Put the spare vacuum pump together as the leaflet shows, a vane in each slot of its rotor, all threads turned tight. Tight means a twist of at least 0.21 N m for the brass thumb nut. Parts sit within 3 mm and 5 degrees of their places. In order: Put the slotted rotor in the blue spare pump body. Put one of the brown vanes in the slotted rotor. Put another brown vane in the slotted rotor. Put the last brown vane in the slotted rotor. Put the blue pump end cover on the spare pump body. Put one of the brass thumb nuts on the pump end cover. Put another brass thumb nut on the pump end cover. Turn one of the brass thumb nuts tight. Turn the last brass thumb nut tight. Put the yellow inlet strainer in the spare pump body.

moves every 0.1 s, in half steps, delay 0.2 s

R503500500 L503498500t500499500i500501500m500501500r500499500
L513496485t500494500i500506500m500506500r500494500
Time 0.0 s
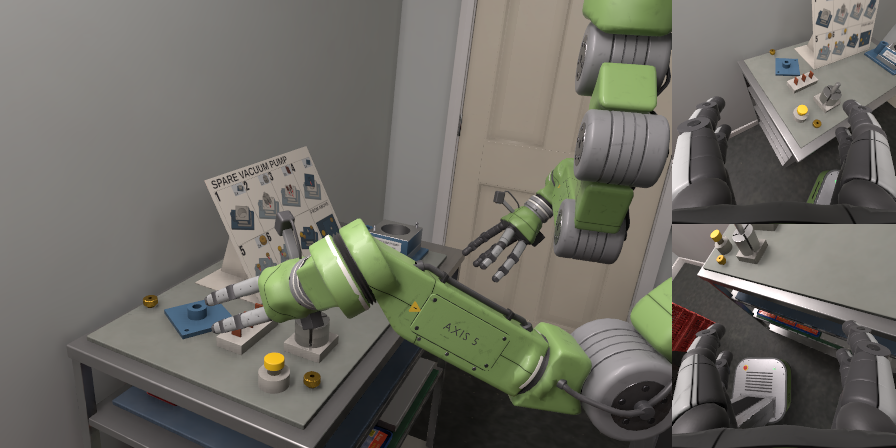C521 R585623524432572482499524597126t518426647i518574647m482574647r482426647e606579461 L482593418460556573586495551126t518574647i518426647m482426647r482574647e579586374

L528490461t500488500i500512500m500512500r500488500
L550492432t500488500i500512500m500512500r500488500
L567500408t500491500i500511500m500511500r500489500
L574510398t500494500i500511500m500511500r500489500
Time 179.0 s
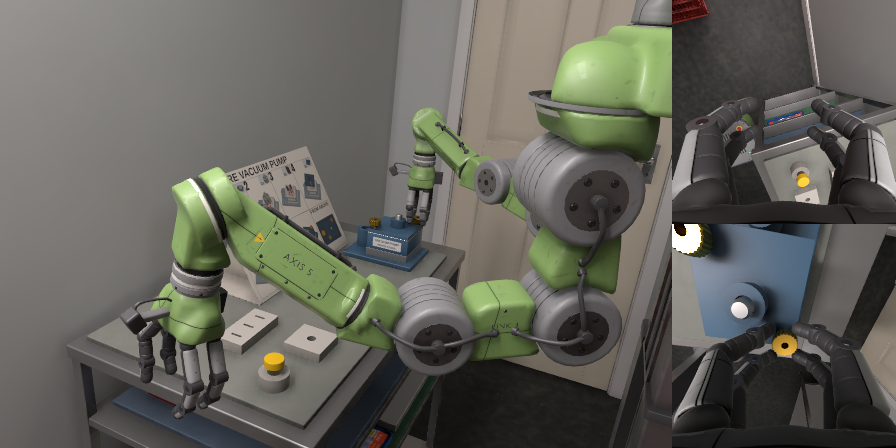C521 R562630609500600500510500599017t518484647i518517647m482517647r482483647e594583540 L454617401480598499427486567060t518538647i518462647m482462647r482538647e535592404

R501498498499386502500
R502498497500384500500
R501498498500384500500
R501500498500384500500
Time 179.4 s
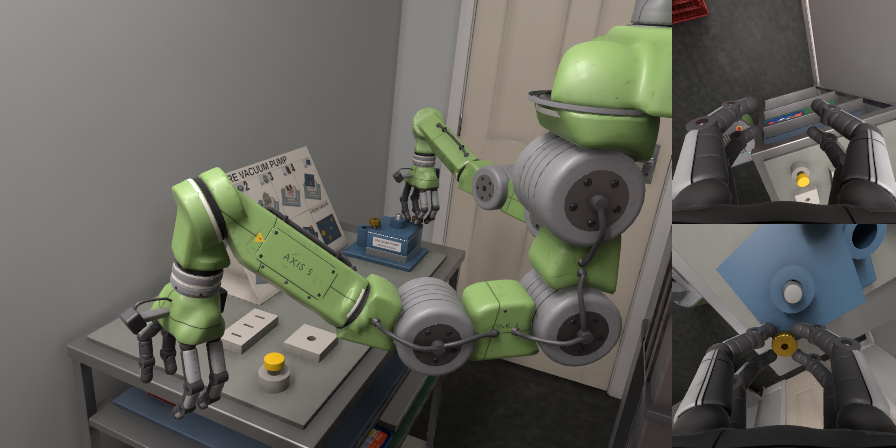C521 R562630609500600500433500574017t518484647i518517647m482517647r482483647e594586541 L454617401480598499427486567060t518538647i518462647m482462647r482538647e535592404

R501498498500384500500
R501498498500384500500e499506502
R501500498500384500500
R502500497500384500500e498502503
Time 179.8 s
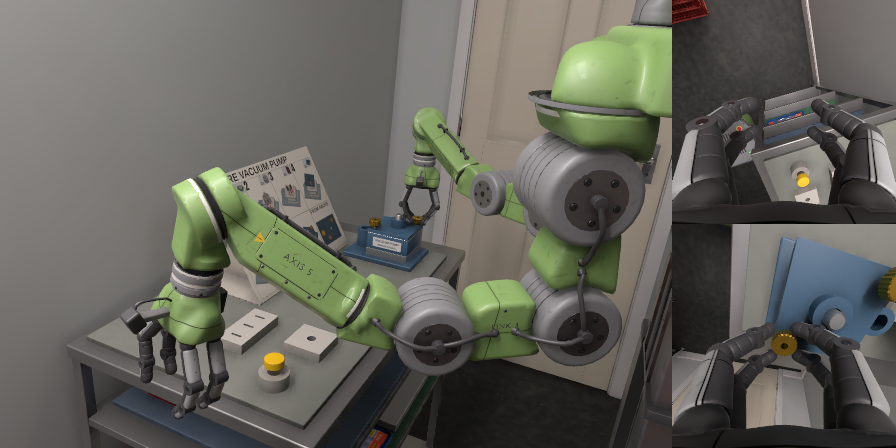C521 R562630609500600500401500489017t518484647i518516646m482517647r482483647e594589541 L454617401480598499427486567060t518538647i518462647m482462647r482538647e535592404

R502498497500384500500e499500502
R501498498500384500500e499496502
R501498498500384500500e499496502 Le494506501
R501500498500384500500
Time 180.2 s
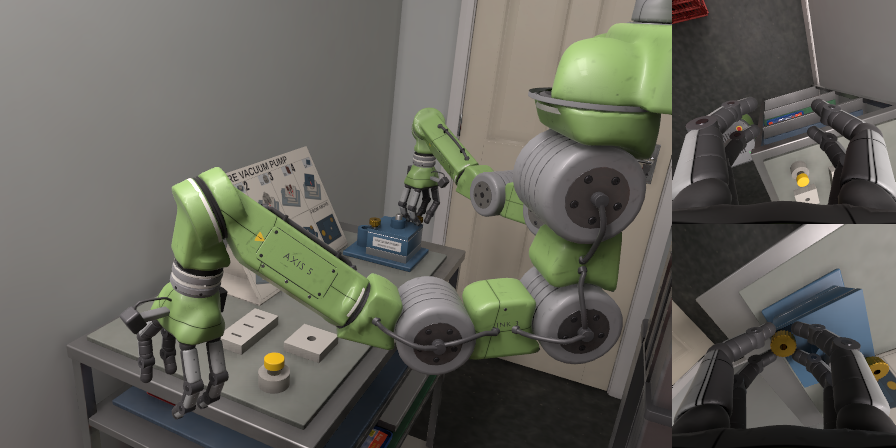C521 R562630609500600500433500425017t518484647i518516646m482516647r482483647e594589542 L454617401480598499427486567060t518538647i518462647m482462647r482538647e535591404

R501500498500384500500e499504502
R501498498502384501500e499498502
R501496498502384501500e500496500
R502498497500384500500t500503500i500497500m500497500r500503500
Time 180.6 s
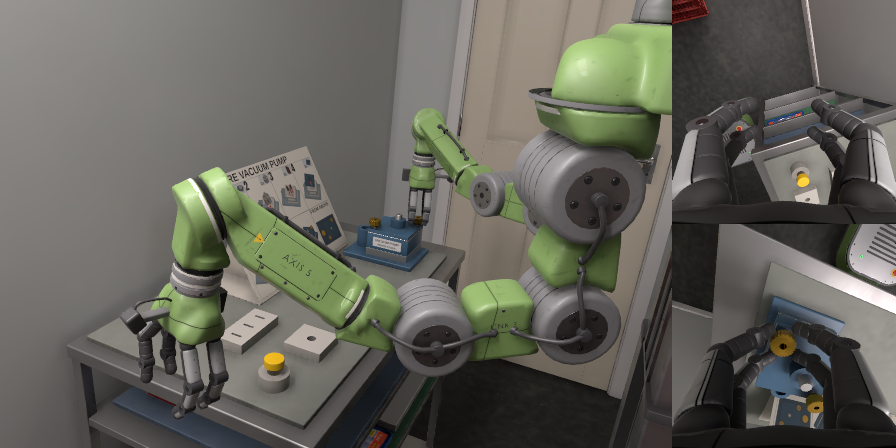C521 R562630609500600500511500401017t518484647i518516646m482516647r482483647e594589542 L454617401479598499427486567060t518538647i518462647m482462647r482538647e535592404

R502498497500384500500t500505500i500495500m500495500r500506500
R501500498500392500500t500505500m500495500
R500498500500432500500t500499500i500495500m500495500r500506500
R501498498500474500500t500498500i500495500m500495500r500501500
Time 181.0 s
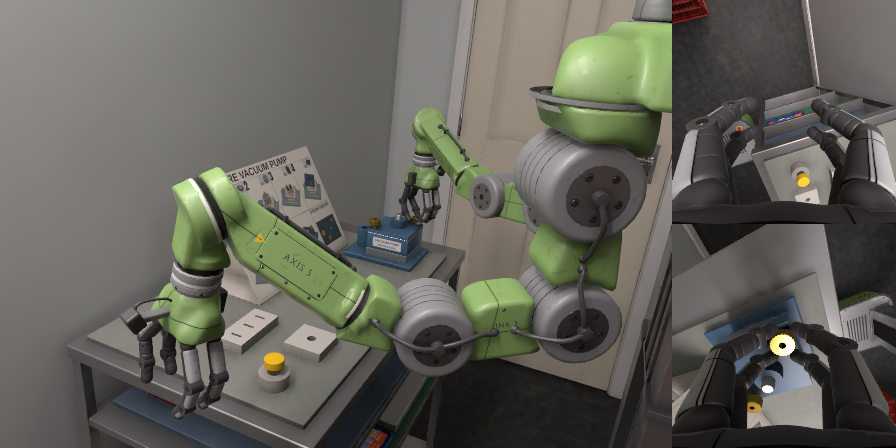C521 R562630609500600500580500440009t519488647i518513647m482513647r482487647e594591542 L454617401480598499427486567060t518538647i518462647m482462647r482538647e535592404

Rt500501500i500499500m500499500r500502499
R502498497502508501500t500506498i500494497m500494497r500507497
R501498498502546501500t500510496i500489494m500489494r500513494
R501498498500588500500i500488495
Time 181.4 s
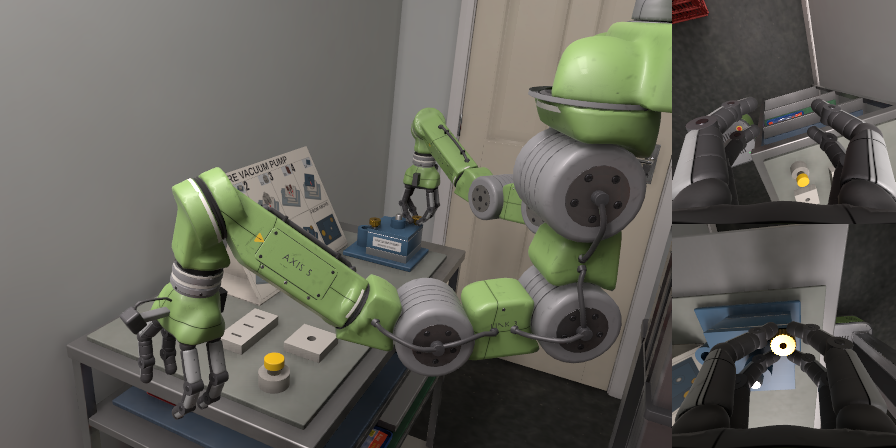C521 R562630609500600500586500448008t519487647i518511647m482510647r482489647e594592542 L454617401480598499427486567060t518538647i518462647m482462647r482538647e535592404

R501498498500612500500t500508497i500489495m500490496r500511495
R501496498500616500500t500508497i500489495m500490496r500512495
R502496497500616500500t499508497i500487494m500488495r500513494
R502496497500616500500t499508496m500488494r500514493
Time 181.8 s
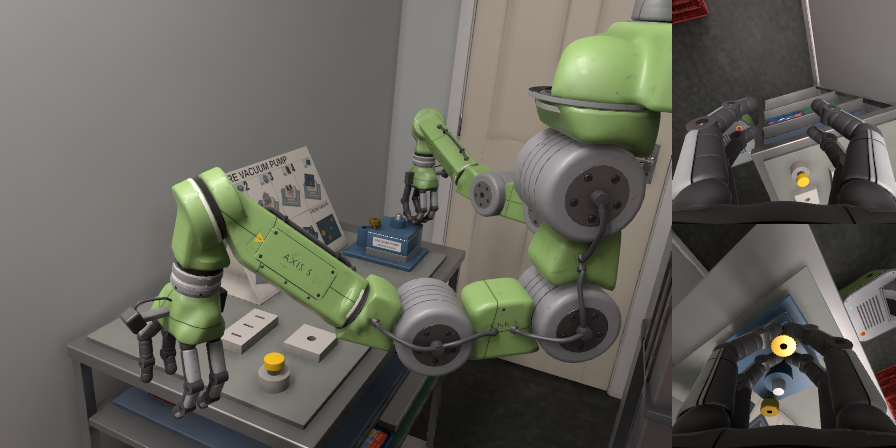C521 R562631609500600500530500405001t519491645i518509645m482507645r482492645e594588541 L454617401480598499427486567060t518538647i518462647m482462647r482538647e535592404

R502496497500616500500
R502496497500616500500i500487494
R504496498500616500500
R504496498500616500500
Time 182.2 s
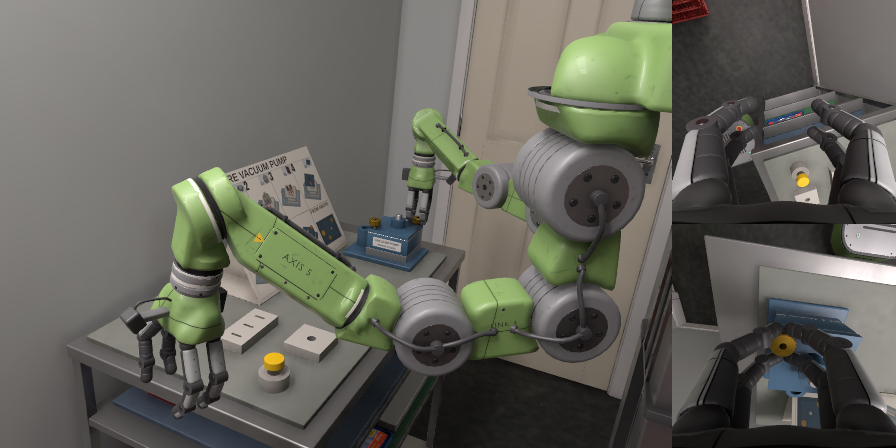C521 R562631609500600500449500414000t519492645i518508645m482506644r482492645e595583540 L454617401480598499427486567060t518538647i518462647m482462647r482538647e535592404

R502496497500614500500
R502496497500614500500
R504496495500616500500
R504496495500616500500e499492502
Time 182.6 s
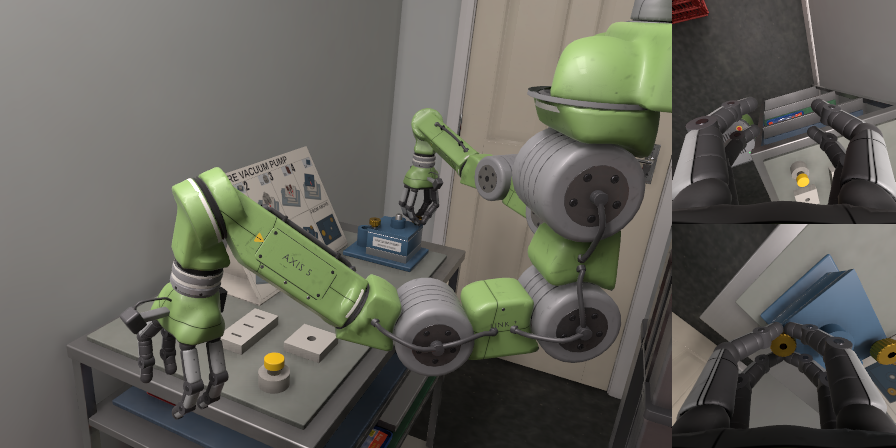C521 R562631609500600500402500479000t519492645i518508645m482506645r482492645e595578539 L454617401480598499427486567060t518538647i518462647m482462647r482538647e535592404

R504496495500616500500e499502502
R504496495500616500500e498504503
R502496494500616500500e498500503
R501496496500616500500e498498503
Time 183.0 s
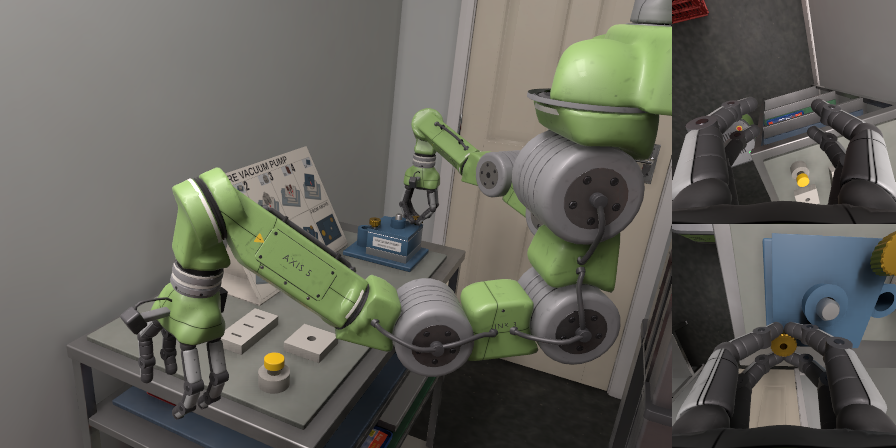C521 R562631609500600500426500567000t519492645i518508645m482506645r482493645e595578539 L454617401480598499427486567060t518538647i518462647m482462647r482538647e535592404

R501496496500614500500e498500503
R501496496500614500500e499500502
R501496496500616500500e499500502
R501496496500616500500
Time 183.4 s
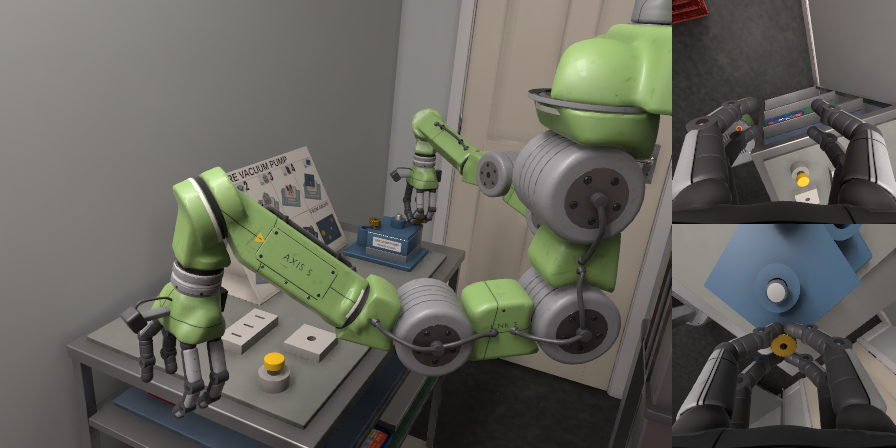C521 R562631609500600500490500599000t519492645i518508645m482506645r482493645e595578539 L454617401480598499427486567060t518538647i518462647m482462647r482538647e535592404

R501496496500616500500e499496502
R501496496500616500500e499506502 Le497500500
R501496496500616500500
R501496496500616500500
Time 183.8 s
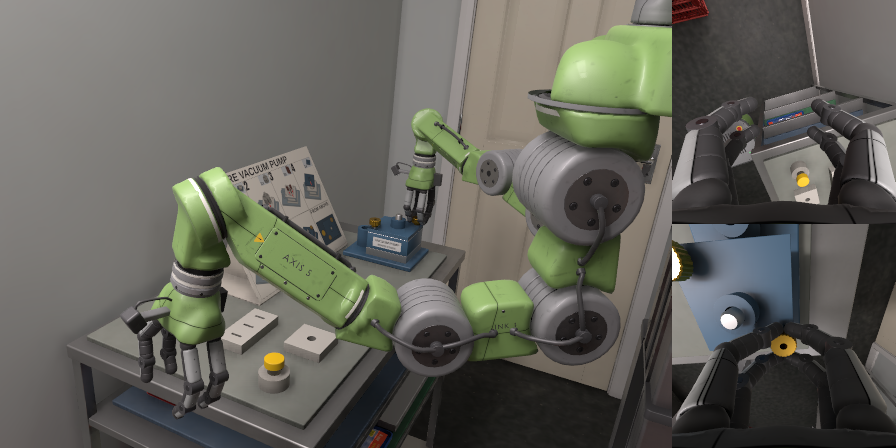C521 R562631609500600500567500574000t519492645i518508645m482506645r482493645e595577539 L454617401480598499427486567060t518538647i518462647m482462647r482538647e535592404

R501496496500614500500
R500496497500608500500
R500496497500570500500
hold
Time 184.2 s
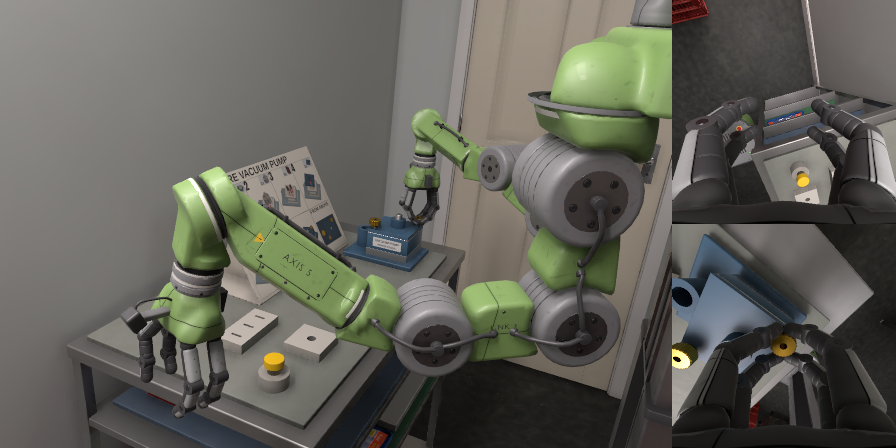C521 R562631609500600500600500502000t519492645i518508645m482506644r482493645e595573539 L454617401480598499427486567060t518538647i518462647m482462647r482538647e535592404

hold
hold
R501496498500500500500t499506498i500489495m500490496r500511495
Rt499500500i500496498m500498499r500503498e499506502
Rt499494501i500505500m500507501r500494500
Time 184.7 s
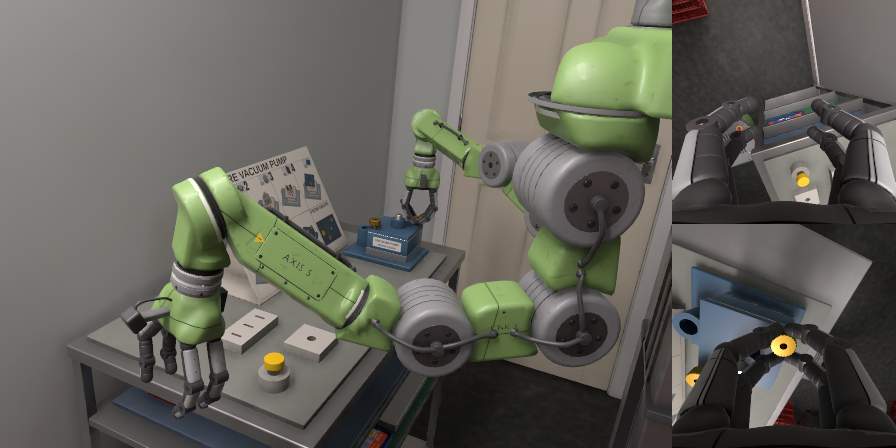C521 R562631609500600500600500490000t519492645i518508645m482506645r482493645e595572539 L454617401480598499427486567060t518538647i518462647m482462647r482538647e535592404

R501496498502492501500t499492501i500508501m500510502r500491501
R501498498500452500500t499492501i500508501m500510502r500491501
R502498497500408500500t500494501i500507501m500509502r500492502
R502500497500384500500t500498501i500503501m500504501r500497501
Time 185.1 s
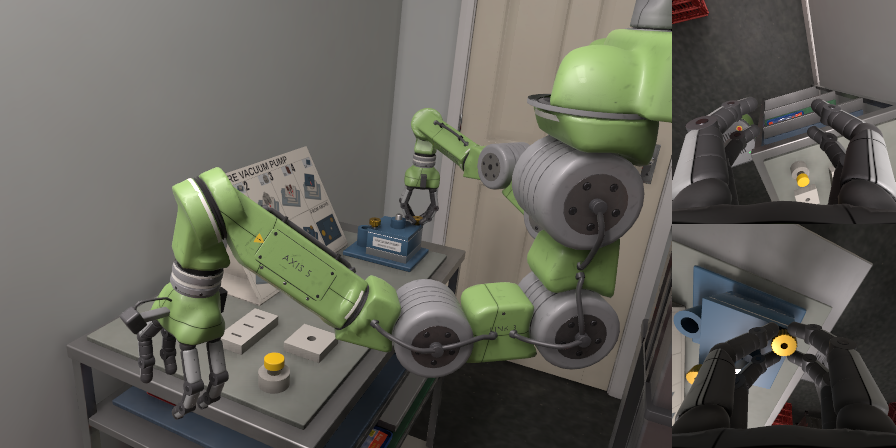C521 R562631609500600500600500504014t518485646i518515646m482514646r482485646e595573539 L454617401480598499427486567060t518538647i518462647m482462647r482538647e535592404

R502500497500378500500t500501500i500500501m500501500
R501500498500378500500i500499500m500498500r500502500
R501498498500380500500t500501500
R501498498500380500500r500501500
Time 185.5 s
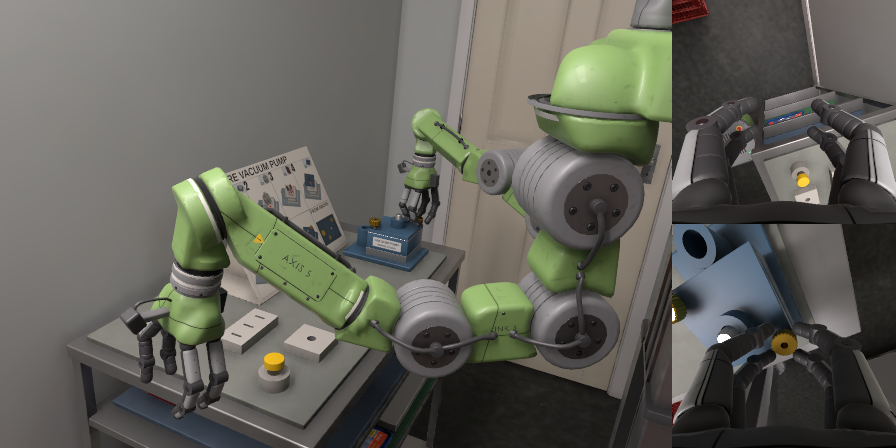C521 R562631609500600500563500578018t518483647i518517647m482518647r482482647e595577539 L454617401480598499427486567060t518538647i518462647m482462647r482538647e535592404

R501498498500378500500
R501498498500378500500
R502500497500378500500
R501500498499380502500
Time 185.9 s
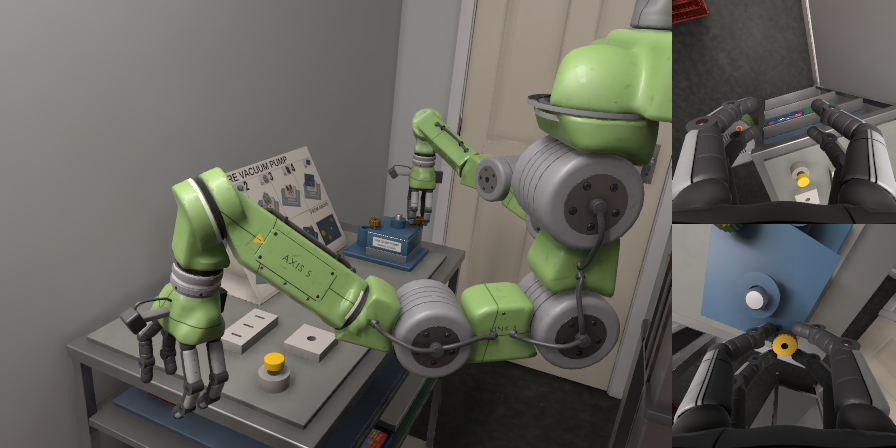C521 R562631609500600500480500598017t518483647i518517647m482516647r482483647e595581540 L454617401480598499427486567060t518538647i518462647m482462647r482538647e535592404

R501498498500380500500
R503498500500380500500
R501500498500378500500
R501498498500378500500
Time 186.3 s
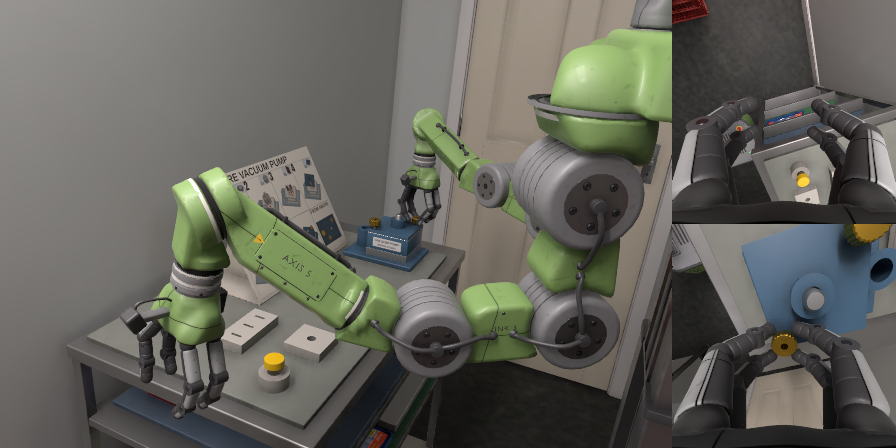C521 R562631609500600500412500548017t518483647i518517647m482516647r482483647e594585540 L454617401480598499427486567060t518538647i518462647m482462647r482538647e535592404

R501500496500378500500
R501502496500380500500
R501498498500380500500
R503498500500380500500e498504503
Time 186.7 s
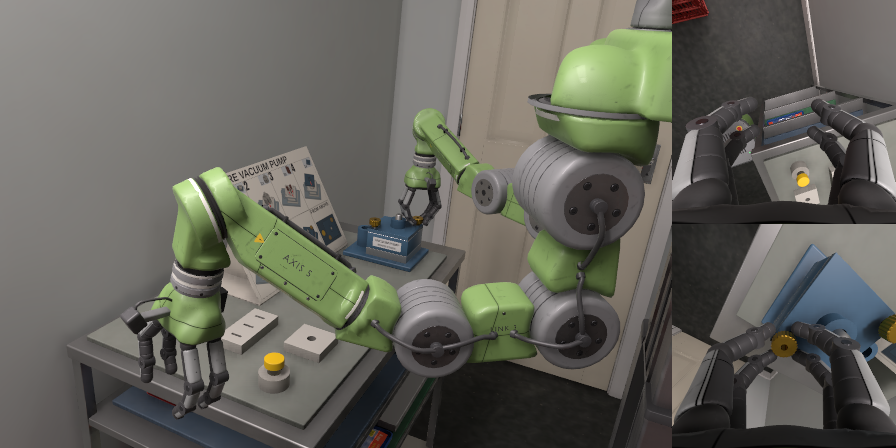C521 R562631608500600500407500463017t518483647i518516647m482516647r482483647e594589541 L454617401480598499427486567060t518538647i518462647m482462647r482538647e535592404

R503498500500378500500e499496502
R502500497500378500500m500502500
R501500496500378500500e496506502
R498498499502380501500e497500500
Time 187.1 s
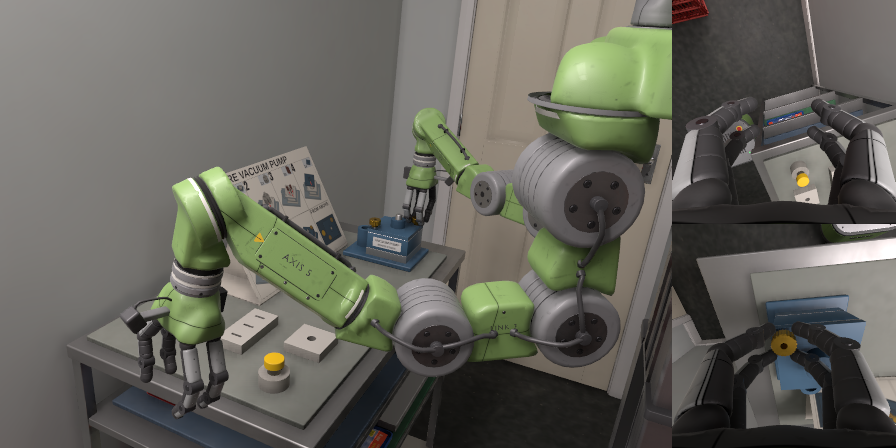C521 R562631609500600499469499405017t518483647i518516647m482516647r482483647e594590542 L454617401480598499427486567060t518538647i518462647m482462647r482538647e535592404

R501498498502380501500t500503500i500497500m500497500r500503500e497498500
R503498500502378501500t500505500i500495500m500495500r500505500
R503498500500386500500t500506500m500495500r500505500
R501498498500428500500t500500499i500495500m500494500r500505500
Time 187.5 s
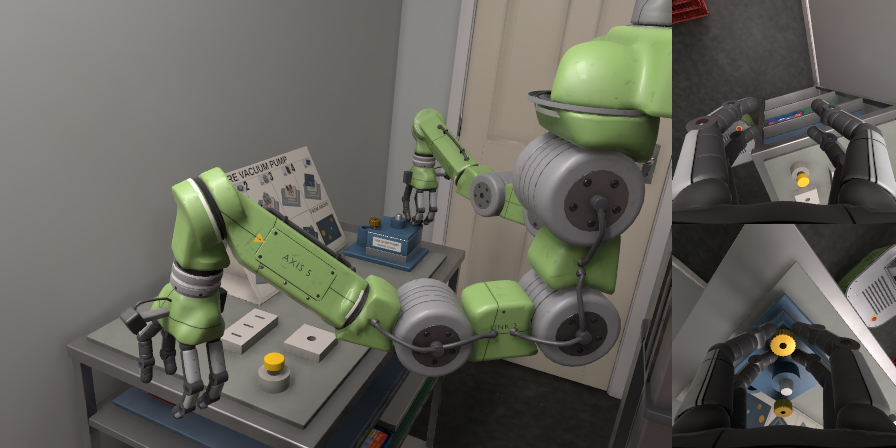C521 R562631609500600500553500415013t518486647i518515647m482515647r482485647e594590542 L454617401480598499427486567060t518538647i518462647m482462647r482538647e535592404

Rt500498500i500495500m500495500r500506500
R501498496502496501500i500495500m500494500r500501500
Ri500500499m500494499
R501498498500500500500t500503499i500495498m500495498r500506498
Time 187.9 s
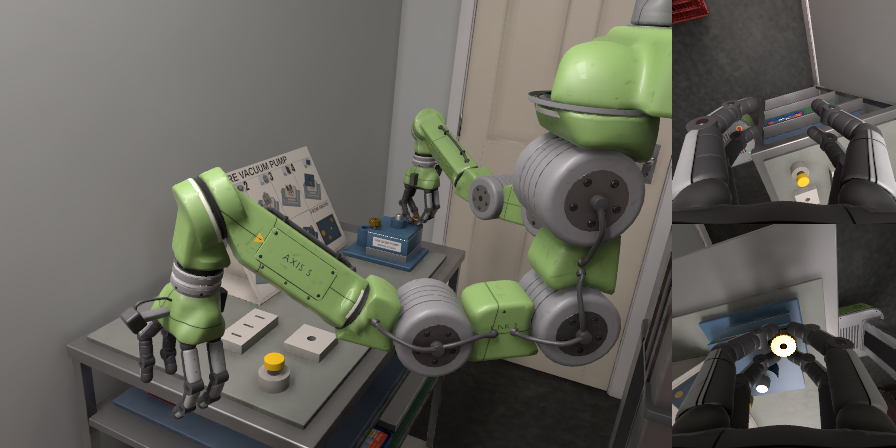C521 R562631609500600500577500437008t518486647i518511647m482510647r482489647e594592542 L454617401480598499427486567060t518538647i518462647m482462647r482538647e535592404

Rt500507497i500490495m500491495r500512495
Rt500509497i500487495m500489494r500515494
Rt500507497i500488495
R501496498500508500500
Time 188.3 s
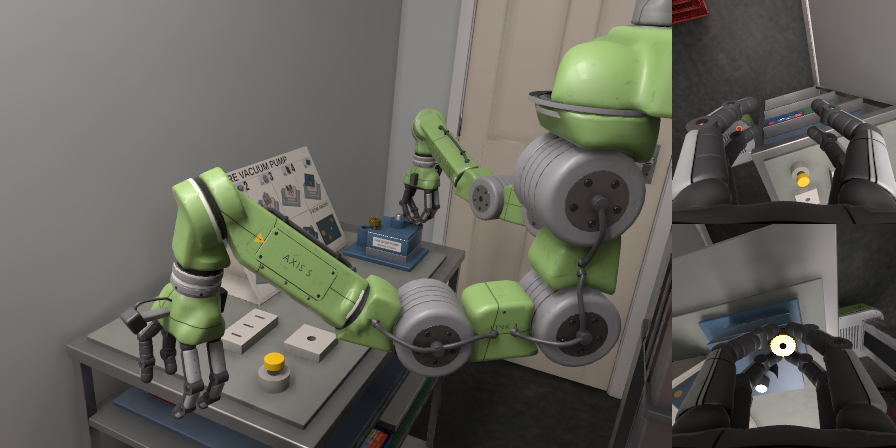C521 R562631609500600500577500437004t518489646i518509646m482507646r482491646e594592542 L454617401480598499427486567060t518538647i518462647m482462647r482538647e535592404

R501496498500544500500
R501496498500586500500t500506498i500488495
R501496498500608500500m500489495
R501496498501612498500t500507497i500487494m500487494r500513494
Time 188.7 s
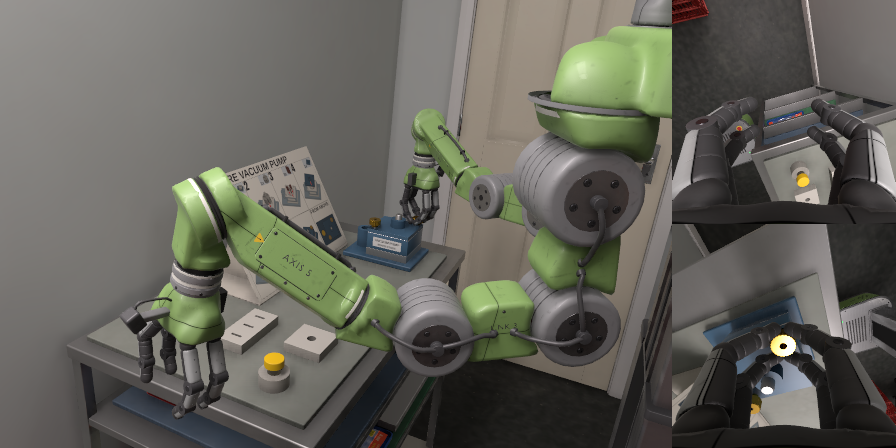C521 R562631609500600499554500416003t519489645i518508646m482507646r482492646e594590542 L454617401480598499427486567060t518538647i518462647m482462647r482538647e535592404

R501496498501612498500t499508496i500486493m500486493r500515493
R503496500500612500500m500485492r500515492
R503496500502612501500t499509496i500485493m500484492r500516492
R504496498500614500500r500516492
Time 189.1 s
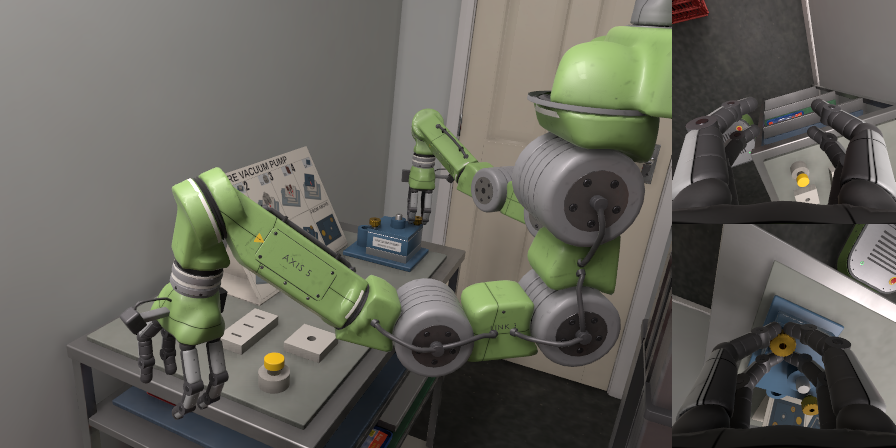C521 R562631609500600500476500403001t519490645i518507646m482506646r482493646e594585541 L454617401480598499427486567060t518538647i518462647m482462647r482538647e535592404

R502496497500614500500i500484493m500485493
R504496498500612500500
R504496498500612500500
R504496495500610500500
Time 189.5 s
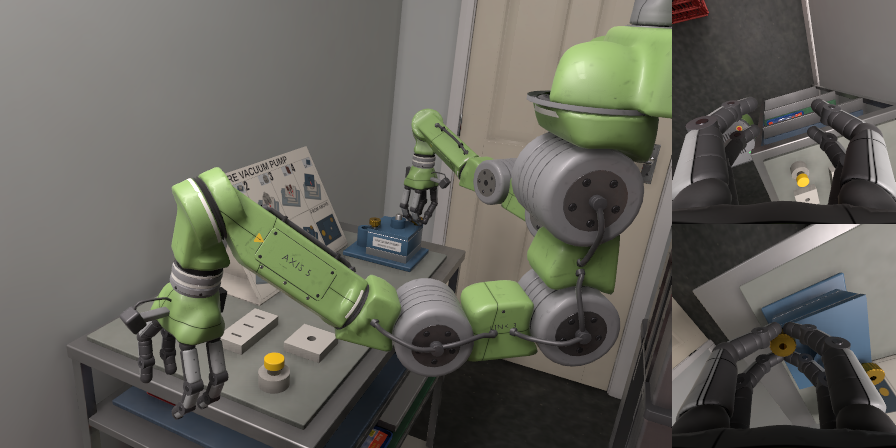C521 R562631609500600500413500451001t519490645i518507646m482506646r482493646e595581540 L454617401480598499427486567060t518538647i518462647m482462647r482538647e535592404

R504496495500596500500
R504496495500580500500e499496502
R504496495500572500500e498504503
R504496495500570500500
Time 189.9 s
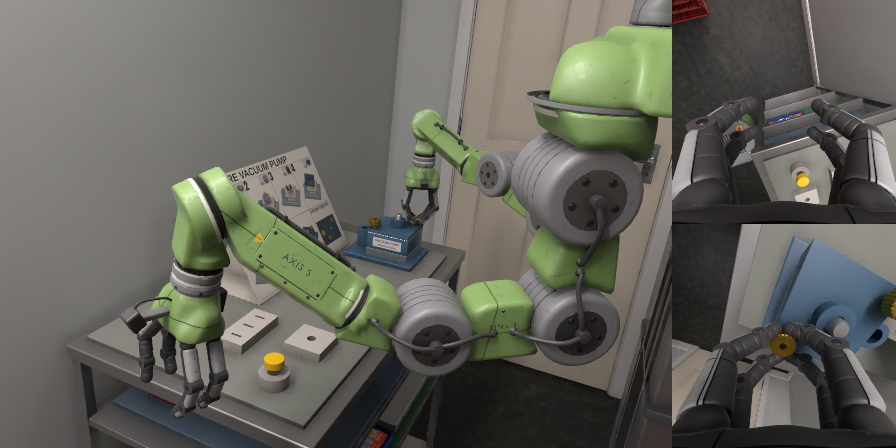C521 R562631609500600500402500519001t519490645i518507646m482507646r482493646e595578539 L454617402480598499427486567060t518538647i518462647m482462647r482538647e535592404

R504496495500570500500
R504496495498570499500
R502496494498570499500
R502496494500570500500
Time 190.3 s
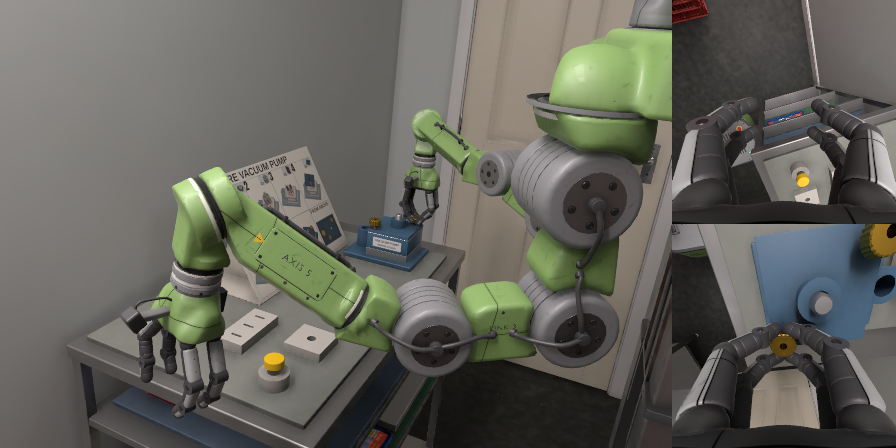C521 R562631609500600500423500564001t519490645i518507646m482507646r482493646e595576539 L454617401480598499427486567060t518538647i518462647m482462647r482538647e535592404

R502496494500570500500
R502496494500570500500
R502496494500570500500
R502496494500570500500
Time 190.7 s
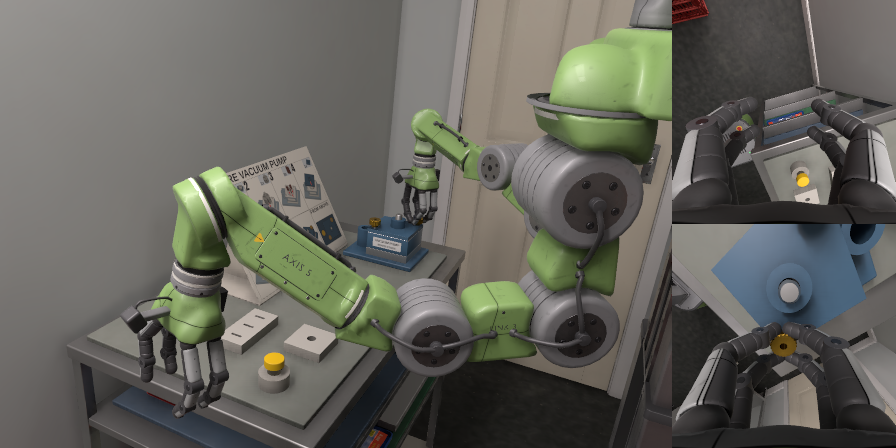C521 R562631609500600500470500595000t519491645i518505646m482507646r482495645e595573539 L454617401480598499427486567060t518538647i518462647m482462647r482538647e535592404

R501496496500570500500
R501496496500568500500
R501494496500552500500
R501494496500536500500t500508497m500484492r500512494
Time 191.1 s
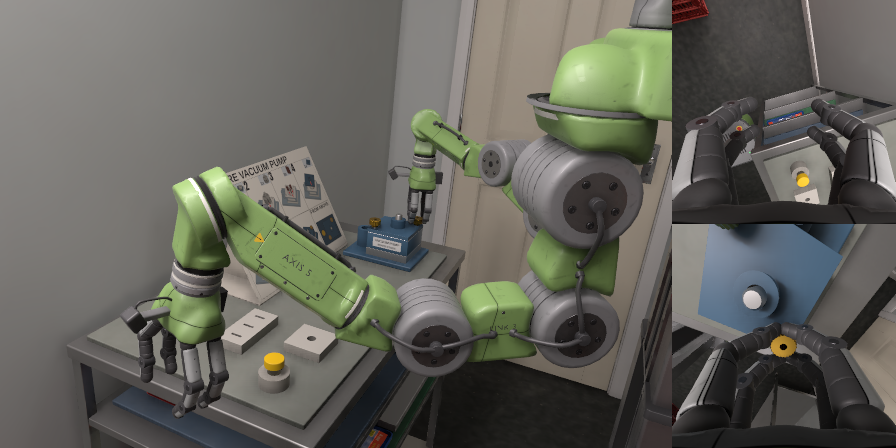C521 R562631609500600500518500598000t519492645i518503645m482506646r482498644e595571539 L454617401480598499427486567060t518538647i518462647m482462647r482538647e535592404

R501498496500490500500
hold
hold
hold
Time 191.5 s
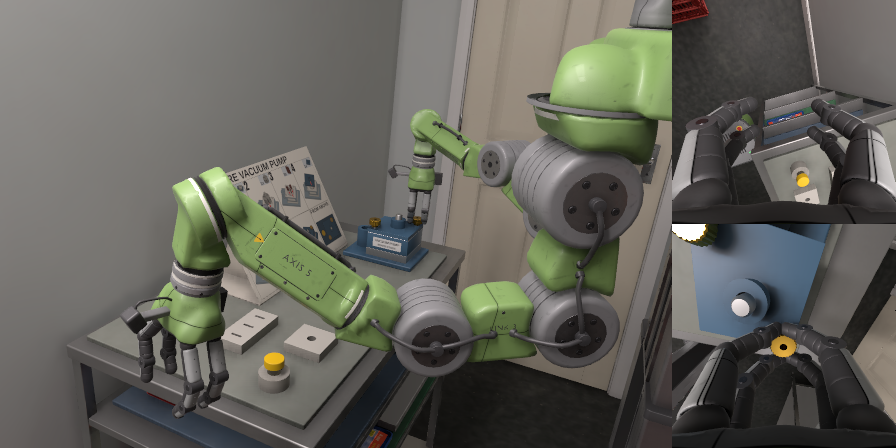C521 R562631609501600500516500599000t519493645i518503645m482505646r482497645e595572539 L454617401480598499427486567060t518538647i518462647m482462647r482538647e535592404

hold
R501498496500522500500
R501498496500546500500e499510502 Le497498500
R501496496500558500500
R501496496502556501500
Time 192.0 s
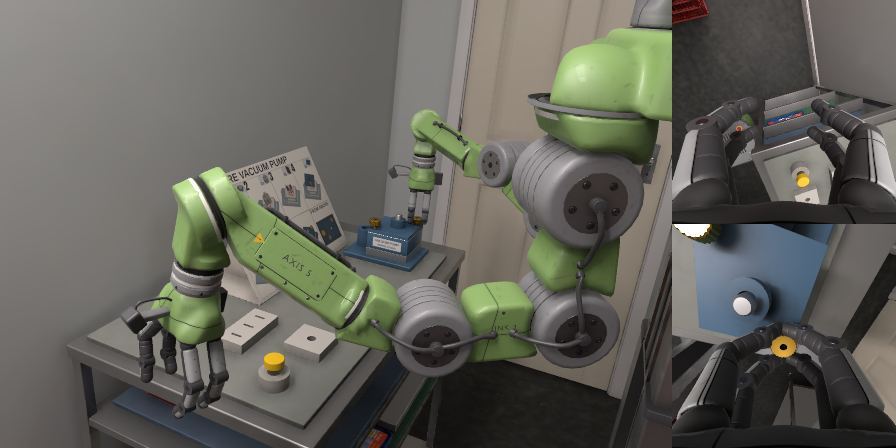C521 R562631609501600500531500595000t519493645i518502645m482506646r482499644e595572539 L454617401480598499427486567060t518538647i518462647m482462647r482538647e535592404

R502496497502536501500
hold
hold
R501496496502506501500t499506498i500491496m500487495r500508496e500506500
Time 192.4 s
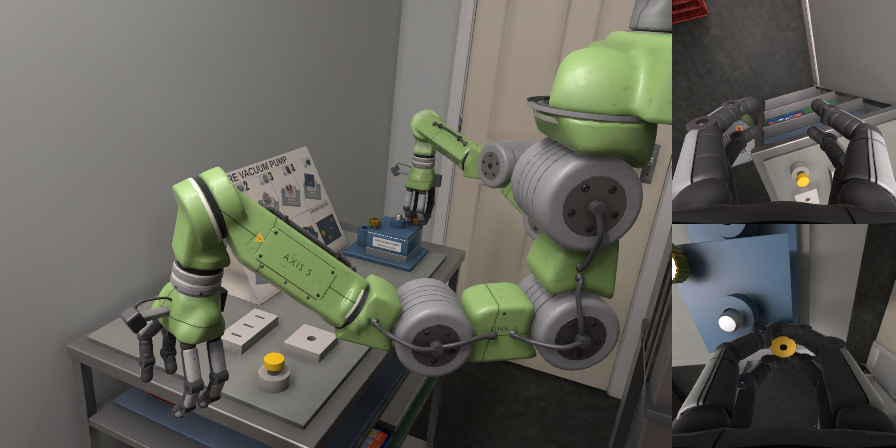C521 R562631609501600500553500585000t520493645i518502645m482506646r482499644e595572539 L454617401480598499427486567060t518538647i518462647m482462647r482538647e535592404

Rt500502499i500497498m500495498r500503498
Rt500499500i500501500m500501500r500499500
Rt500499500i500502500r500498500
Rt500498500i500503500m500501500r500497500e499516504
